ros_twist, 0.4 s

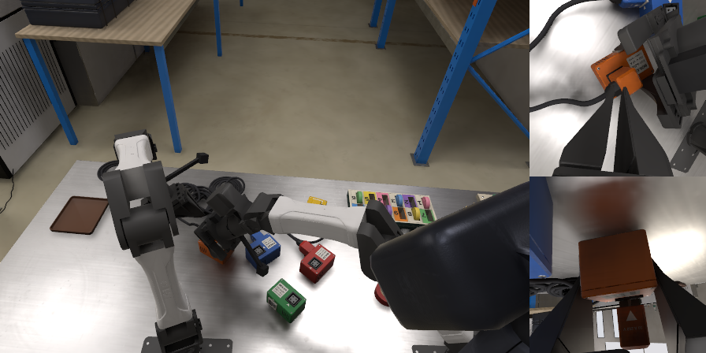R 319 250 35, 33 56 -76, -87 49 -2, 58. L 352 301 138, -5 -47 -88, -92 -33 23, 8. Camera -239 135 817, 73 1 -68, 2 -100 2

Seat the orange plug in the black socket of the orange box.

right_twist: {linear: {x: -0.001, y: 0.013, z: -0.021}, angular: {x: 0.08, y: 0.03, z: -0.04}}
right_gripper: {position: 0.048}
left_twist: {linear: {x: -0.030, y: -0.017, z: -0.020}, angular: {x: -0.07, y: 0.14, z: 0.04}}
left_gripper: {position: 0.008}
